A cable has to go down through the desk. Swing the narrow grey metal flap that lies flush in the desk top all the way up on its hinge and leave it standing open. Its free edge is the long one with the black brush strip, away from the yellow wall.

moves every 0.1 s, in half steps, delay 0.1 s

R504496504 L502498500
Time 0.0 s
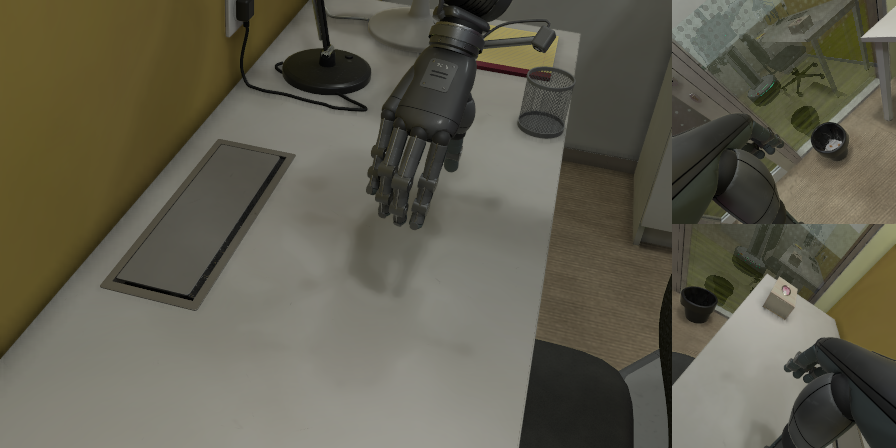C537 R542643466500600500454500411114t518487647i525624648m505625649r485625645l467623622e557552567 L694634311500600500546500589114t518513647i525376648m505375649r485375645l467377622e753638375

Rt508504502i500504499m500501500
Rt544531501i502518492m500511498r500505499l500501500
Rt569567484i504534480m500527495r498514495l497505497
Rt560597460i506540471m500541486r496535482l492511492
Rt513604444i505529476m501543476r495535480l488519484 L504498502
Rt480575455i503515485m501524484r496529479l489519482
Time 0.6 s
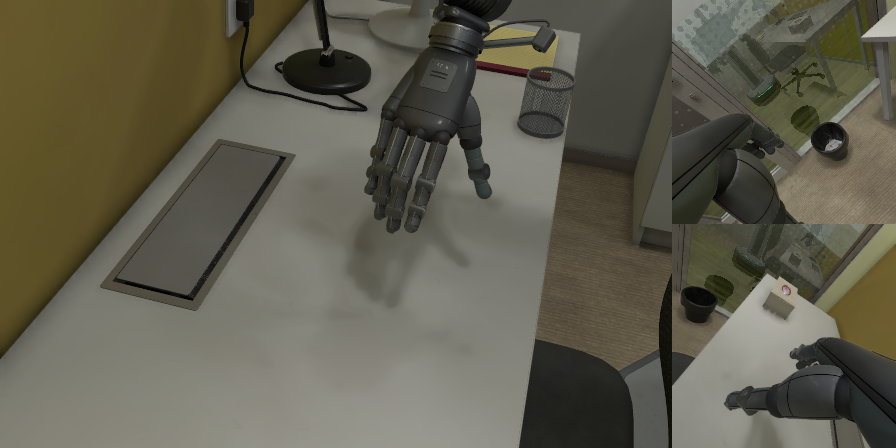C537 R542643466501600500454500411087t587548634i529654632m505652644r483642639l464627620e557552567 L694634311500600500546500589114t518513647i525376648m505375649r485375645l467377622e752638375

Rt477536479m500512489r498511491l493512489
Rt489509496i499500500m500504496l497506494
Rt497491508i492475520m499474516r500488510l499500499
Rt491474514i489434532m499417521r503437523l503472517
Rt478458513i491404525m501382483r507391495l513424511
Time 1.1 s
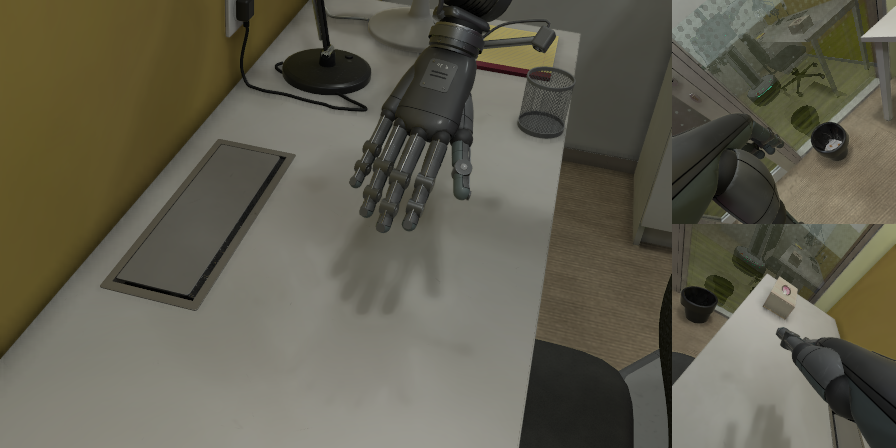C537 R542643466501600500454500411031t571619593i529662626m505674629r480666623l453643606e557552567 L694634311500600500546500589114t518513647i525376648m505375649r485375645l467377622e753638375

Rt464448499i497416508m503406449r508398449l519408475
Rt468458492i500453496r505443440l514436448
Rt477472492i501486497l510477458
hold
Ri501497499m500500494r500501494l501500494
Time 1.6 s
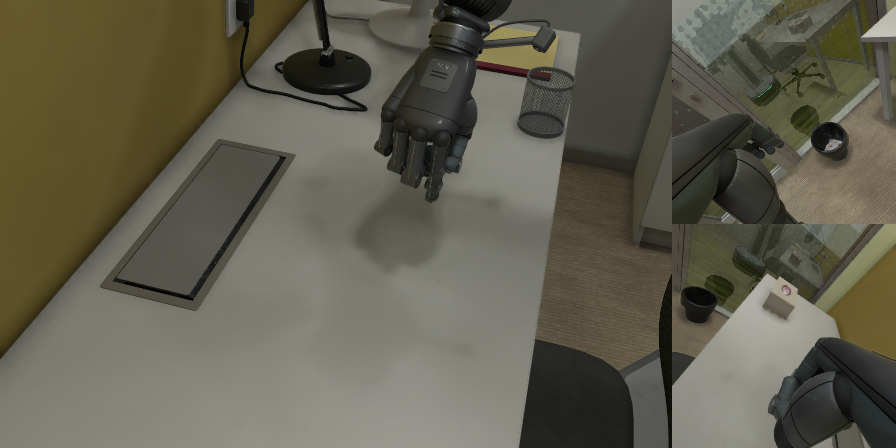C537 R542643466500600500454500411000t535560601i520560649m507552596r488547586l472546581e557552567 L694634311500600500546500589114t518513647i525376648m505375649r485375645l467377622e753638375

R494490502502506500500t498499498i500497499r500501496l500501496
R478486501504514500500
R458478499506524502500t499500499
R438472498508534503500t499500499
R426468497510542503500
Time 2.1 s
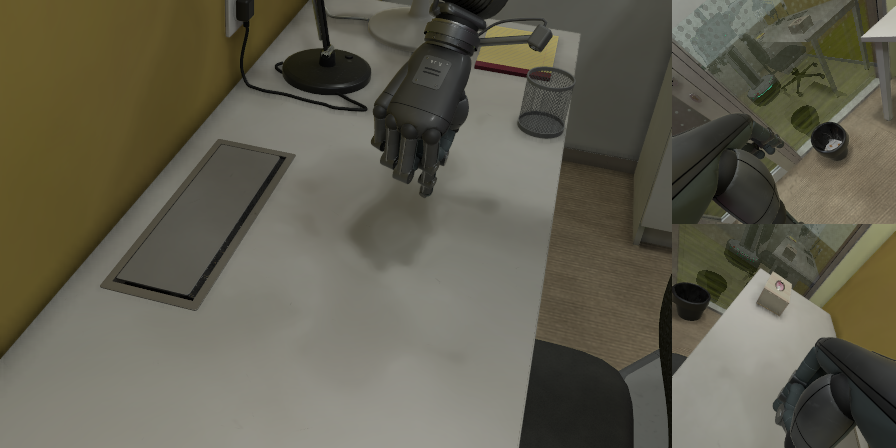C537 R538642466500600502448502414000t526552596i521556648m507552589r488548579l474546571e557555567 L694634311500600500546500589114t518513647i525376648m505375649r485375645l467377622e753638375

R422472497510546503500
R422480501510548505500
R422492503508548507500
R423506509505548508500
R425520513503548510500
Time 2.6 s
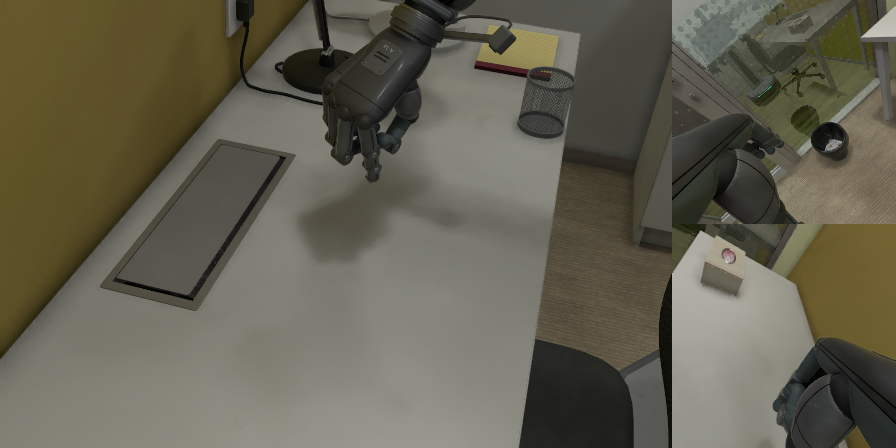C537 R523637466500600508426506433000t525552595i521556648m507552589r488548579l474546571e554574564 L694634311500600500546500589114t518513647i525376648m505375649r485375645l467377622e753638375

R428534521499546514500
R432546526497546518500
R436558532495544522500
R439566536492542524500
R443572538490542525500
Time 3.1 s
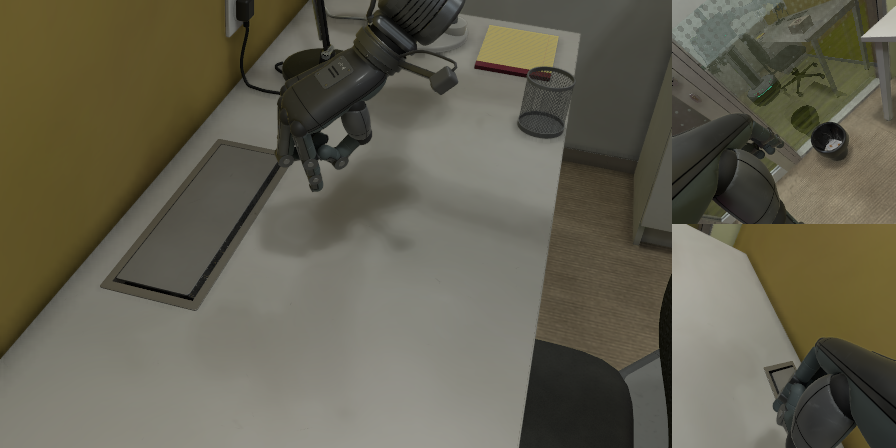C537 R505645469494599508406498466000t525552595i521556648m507552589r488548579l474546571e555595558 L694634311500600500546500589114t518513647i525376648m505375649r485375645l467377622e753638375

R445576540490542525500
R447578541490542525500
R447578543490540527500
R451576541490538527500
R455570537490536525500
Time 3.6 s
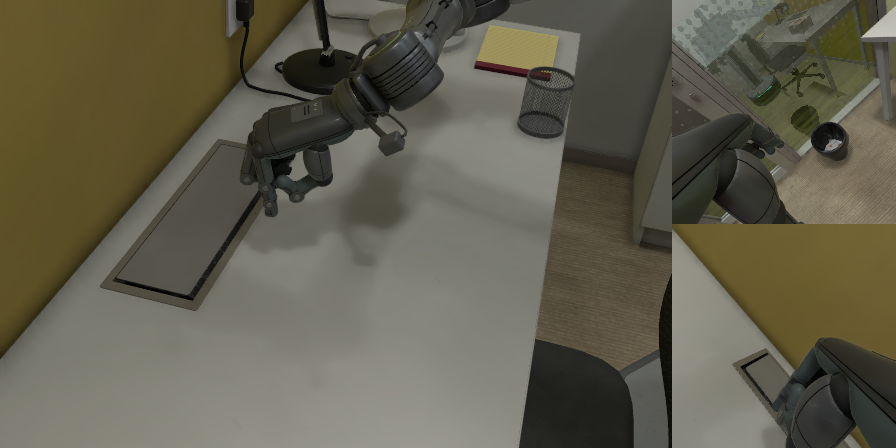C537 R491661477480598505402480496000t525552595i521556648m507552589r488548579l474546571e562615556 L694634311500600500546500589114t518513647i525376648m505375649r485375645l467377622e753638375

R464560532493532522500
R470546524495524518500
R481530517497516512500
hold
hold
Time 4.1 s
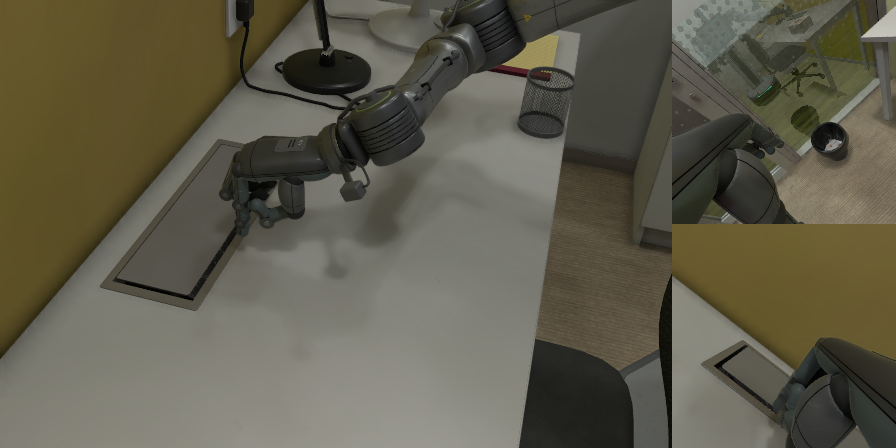C537 R483674483468595505407467518000t525552595i521556648m507552589r488548579l474546571e569628551 L694634311500600500546500589114t518513647i525376648m505375649r485375645l467377622e753638375

hold
hold
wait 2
R504494502
hold
hold
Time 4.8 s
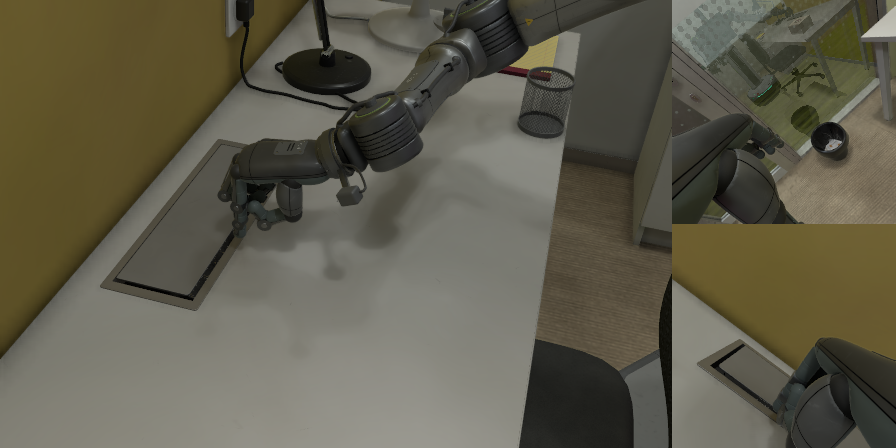C537 R482674484467594506408466519000t525552595i521556648m507552589r488548579l474546571e569629551 L694634311500600500546500589114t518513647i525376648m505375649r485375645l467377622e753638375

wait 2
R502498502
R500502502
R498506502
R496508502
R496508502
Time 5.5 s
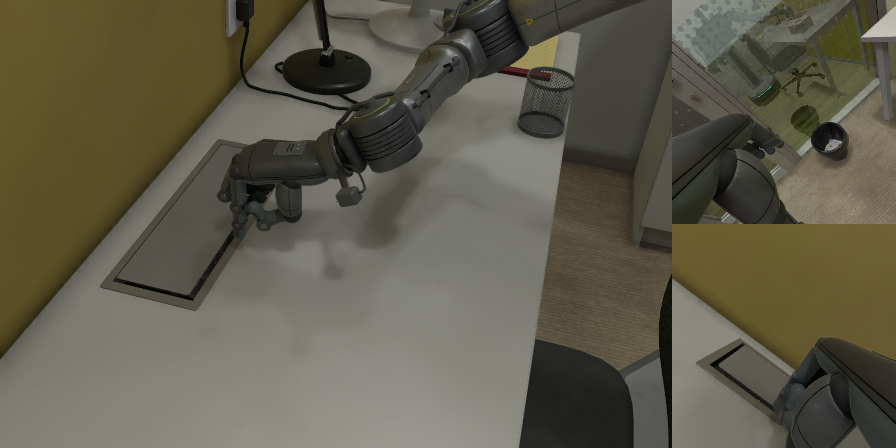C537 R482675484467594506408466519000t525552595i521556648m507552589r488548579l474546571e569629551 L694634311500600500546500589114t518513647i525376648m505375649r485375645l467377622e753638375

R496508504498500502500
R496508504
R496508504
R498506504
R498506502500502500500
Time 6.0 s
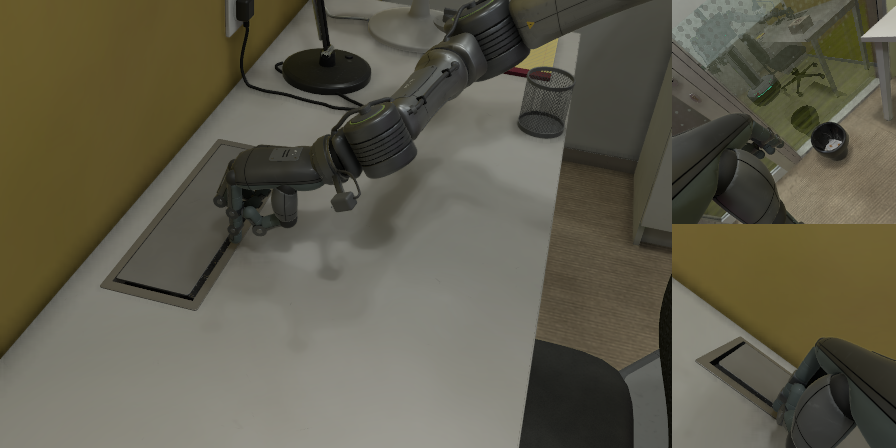C537 R480678484466594505408466520000t525552595i521556648m507552589r488548579l474546571e570631550 L694634311500600500546500589114t518513647i525376648m505375649r485375645l467377622e753638375

R498508502
R496508502
R496508502
R496506504
R496504504
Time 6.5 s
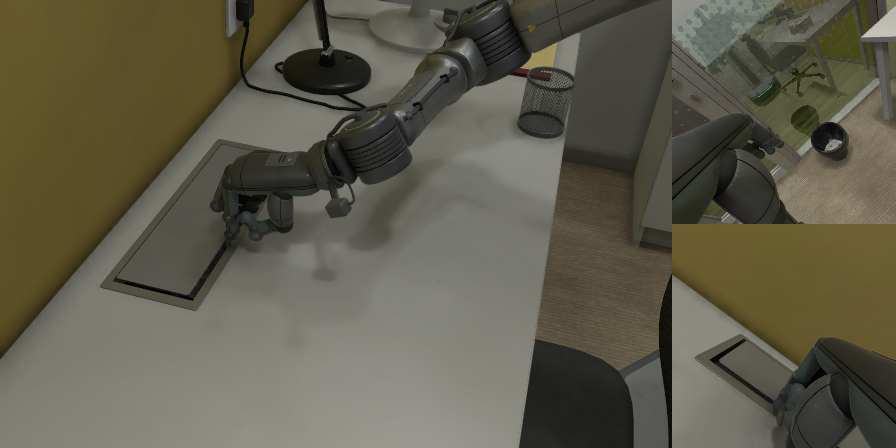C537 R479680485467594505408466520000t525552595i521556648m507552589r488548579l474546571e570632549 L694634311500600500546500589114t518513647i525376648m505375649r485375645l467377622e753638375

R494504504
R494504504
R494504504
R494504504
R494506504i500503501
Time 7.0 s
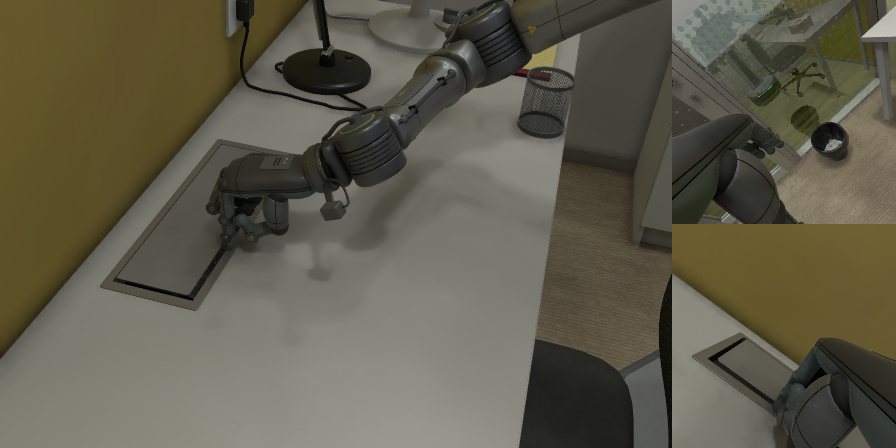C537 R478681485467594505408466520000t525552595i521555647m507552589r488548579l474546571e570632548 L694634311500600500546500589114t518513647i525376648m505375649r485375645l467377622e753638375

R504496500
hold
hold
Ri499505501
hold
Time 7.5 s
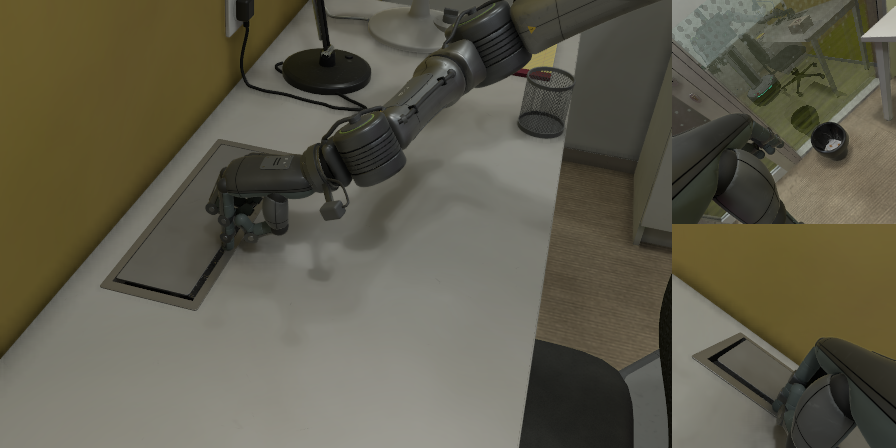C537 R478681485467594505408466521000t525552596i521555648m507552589r488548579l474546571e570632548 L694634311500600500546500589114t518513647i525376648m505375649r485375645l467377622e752638375

hold
R496502504i498506502
R491506507500500502500
R489508507505500512500
R493508508510500527500
R496508506514500537500i498507502
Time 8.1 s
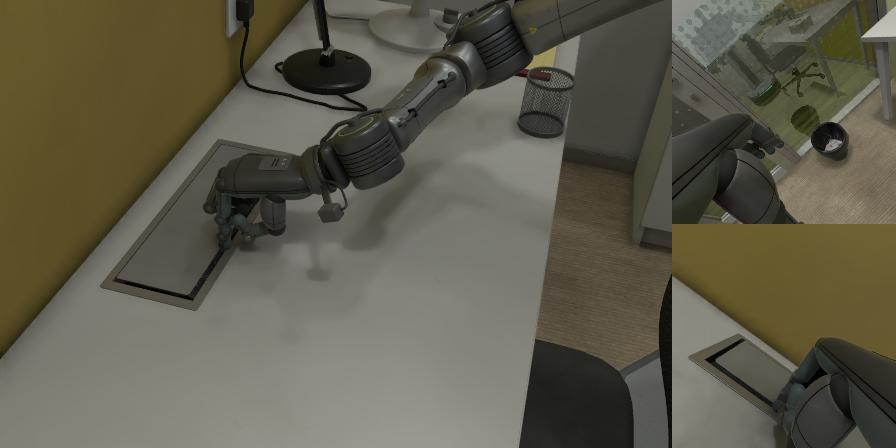C537 R476681486463593506409463520000t525552595i521554647m507552589r488548579l474546571e570633548 L694634311500600500546500589114t518513647i525376648m505375649r485375645l467377622e753638375

R496510506517500543500
R496510506517500545500i498511504
R498510506519500545500i497512504
R500508504517500543500i497516505
R500508504515502539500i497516506 L500498502
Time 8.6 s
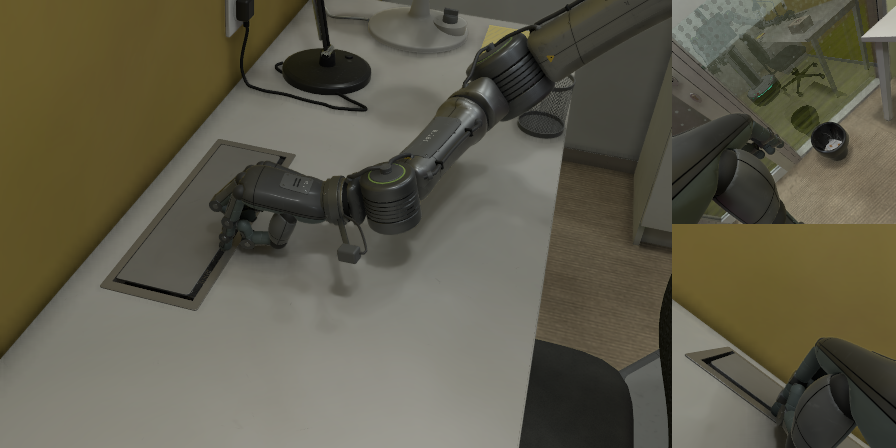C537 R475681486437576515425435514000t525552596i522547644m507552589r488548579l474546571e579644544 L694634311500600500546500589114t518513647i525376648m505375649r485375645l467377622e752638375

R500504504514502533500i496518506
R498498504510502525500i496520507
R498490506507500517500i496521507
R496482506i495522508
R496474506i495524508
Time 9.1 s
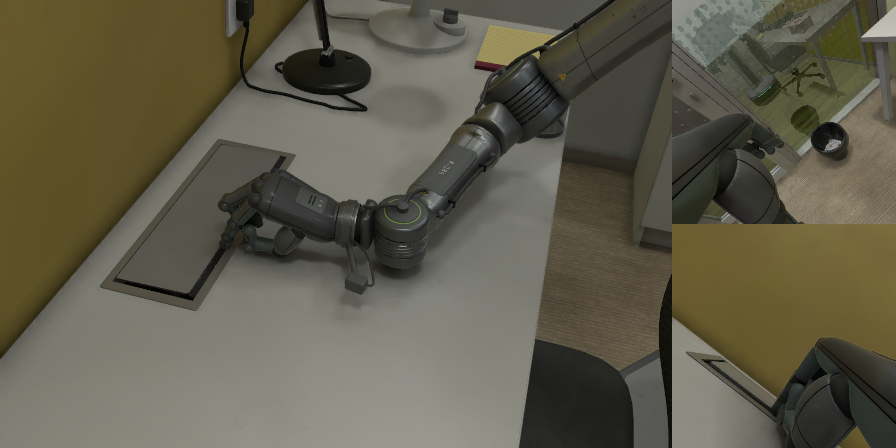C537 R476680486424562520438422509000t525552595i522547644m507552589r488548579l474546571e585650540 L694634311500600500546500589114t518513647i525376648m505375649r485375645l467377622e752638375

R496470506
R493476508i495525508
Ri495525507
hold
R491500507
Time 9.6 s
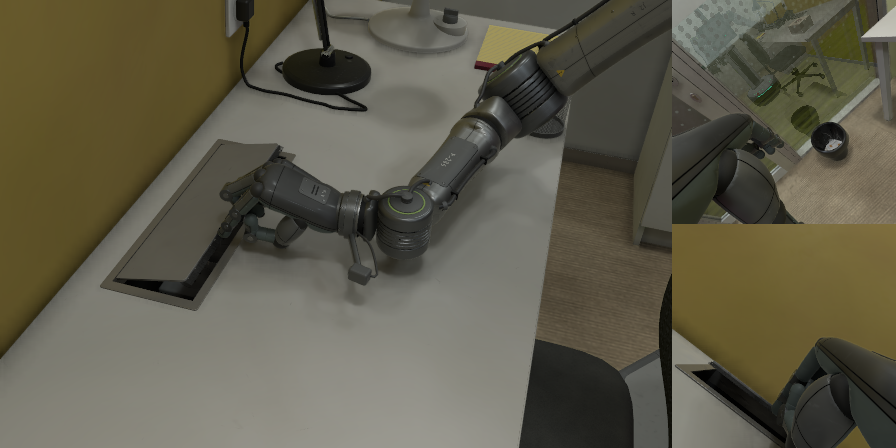C537 R476676486423561520439421508000t525552595i521552646m507552589r488548579l474546571e585649542 L694634311500600500546500589114t518513647i525376648m505375649r485375645l467377622e753638375

Ri495526505
hold
Ri495525505
R485498511498502496500i495526505
R479486513495502488500
R471474516491502477500i495527505
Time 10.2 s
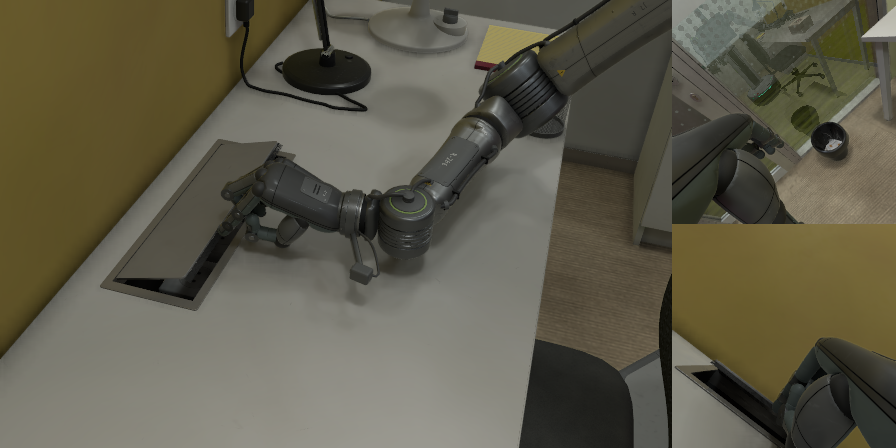C537 R477675485424561520439421509000t525552596i521554647m507552589r488548579l474546571e584649542 L694634311500600500546500589114t518513647i525376648m505375649r485375645l467377622e753638375

R465466518490502467500
R459464519487502461500i495528505
R452464521485502457500i495529505
R448466523485502455500
R444468524485502455500i495530505
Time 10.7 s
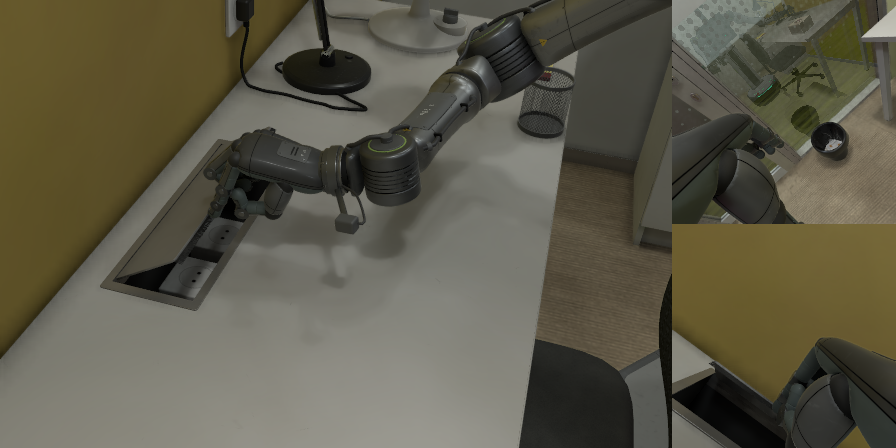C537 R473668487439578514423438515000t525552596i521554647m507552589r488548579l474546571e573636548 L695634311500600500546500589114t518513647i525376648m505375649r485375645l467377622e752638375

R442474526485502457500i495530505
R440480526487502459500i495530505
R438488528488502463500
R440496528490502467500
R442502528492502475500
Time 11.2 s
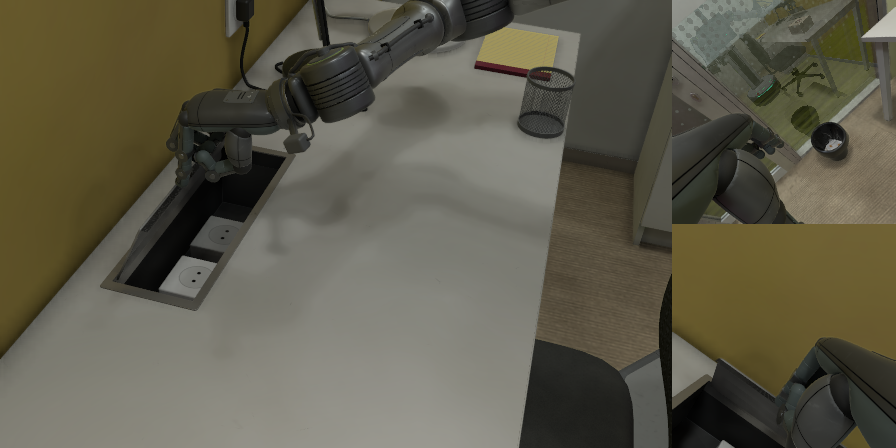C537 R463658489465593505409464520000t525552595i519569651m507552589r488548579l474546571e560615550 L695634311500600500546500589114t518513647i525376648m505375649r485375645l467377622e752638375

R448504527i498507500
R454506523i499501500
R463506520500500500500i500497499 L500496502
R471504518504500506500i500494499
R475502512505500512500i500494499
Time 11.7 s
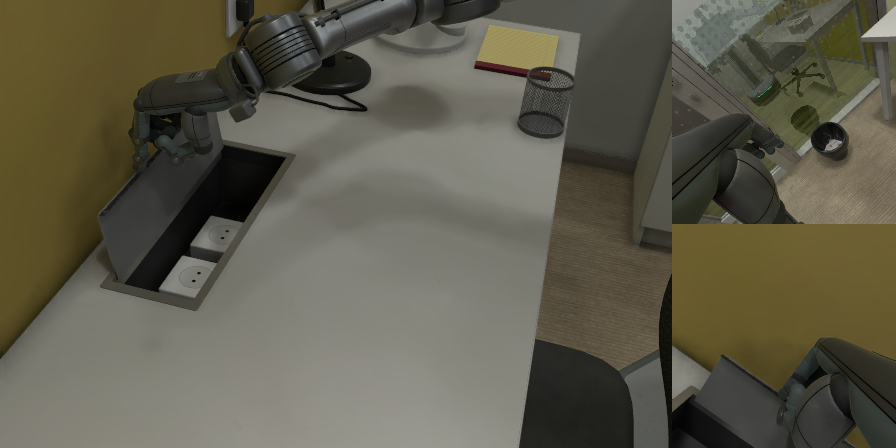C537 R452657493474597502406474521000t525552595i517577653m507552589r488548579l474546571e555608546 L694634311500600500546500589114t518513647i525376648m505375649r485375645l467377622e752638375

R479500509507500515500i500495499
R482496507507500518500i500495499
R488484505507500520500i500495499
R492472505507500520500i501492498
R504466498507500518500i501492498
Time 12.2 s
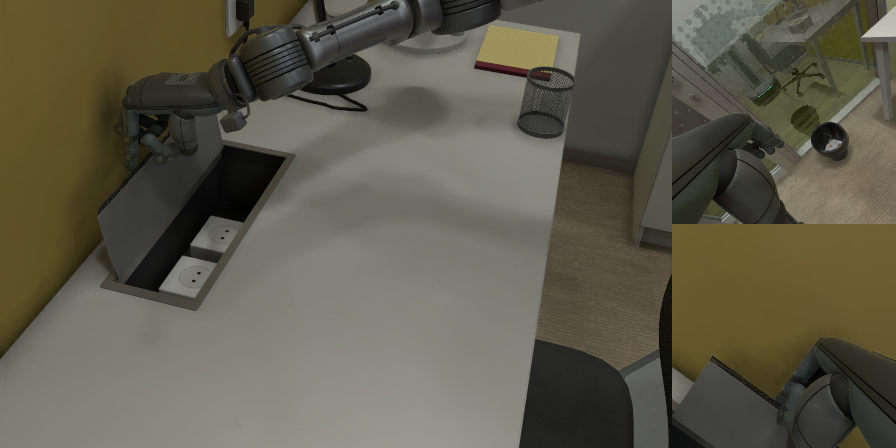C537 R446657495464593506409463520000t525552595i519566651m507552589r488548579l474546571e556611545 L694634311500600500546500589114t518513647i525376648m505375649r485375645l467377622e753638375

R523464488505500514500i501493498
R544468477505500512500
R558472468505500512500
R575478457503500510500 L504498502
R588482444503500508500
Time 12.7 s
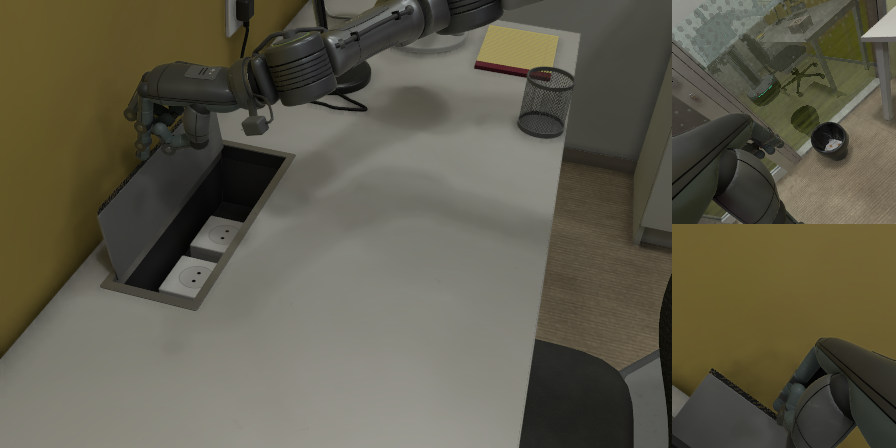C537 R451650492454588510414453518000t525552595i520557648m507552589r488548579l474546571e558612548 L694634311500600500546500589114t518513647i525376648m505375649r485375645l467377622e753638375

R593486434
R585488430 L504500500
R564490442
R538492466
R517496487
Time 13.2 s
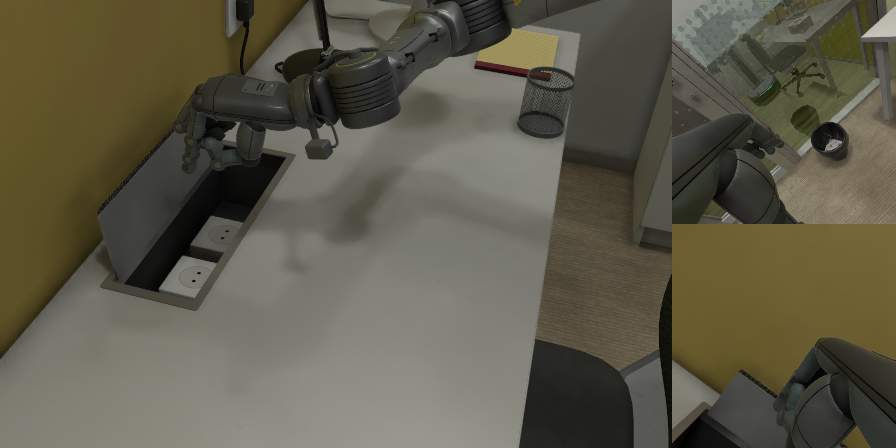C537 R468647480450586511416449517000t525552595i520557648m507552589r488548579l474546571e561620545 L694634311500600500546500589114t518513647i525376648m505375649r485375645l467377622e753638375

hold
hold
hold
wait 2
Rt500500502i500504501
Rt499500517i499520504m500501511r500499505l500500501
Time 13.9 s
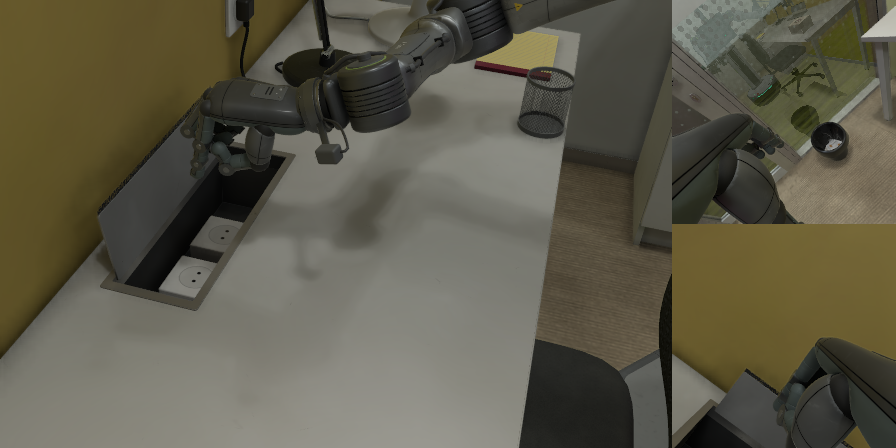C537 R470647478450586511416449517000t525552595i520557648m507552589r488548579l474546571e561621544 L694634311500600500546500589114t518513647i525376648m505375649r485375645l467377622e753638375

Rt496481544i500544505m498515539r499502530l501497517
Rt492449550i503559501m497550557r498526557l498512545
Rt494437532i504545498m498567546r497565558l493549555
Rt497452509i504522497m500556521r498568535l492573535
Rt500480499i503512497l495563507
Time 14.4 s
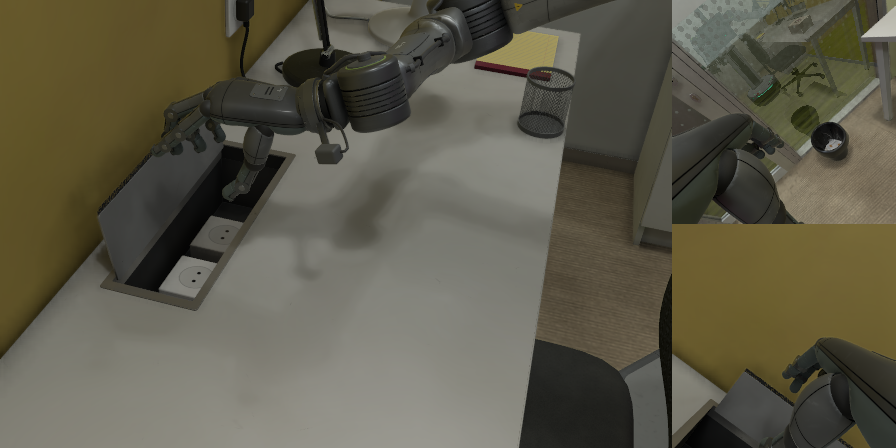C537 R470647478451586511416449517093t518500649i523615651m504607649r485588644l470573627e561621544 L694634311500600500546500589114t518513647i525376648m505375649r485375645l467377622e753638375

R504496500t500494499m500510499r500518499l500528495
Rt500498499m500504499r500511499l501512494
Rr500508499l500506497
Rt500499500
hold
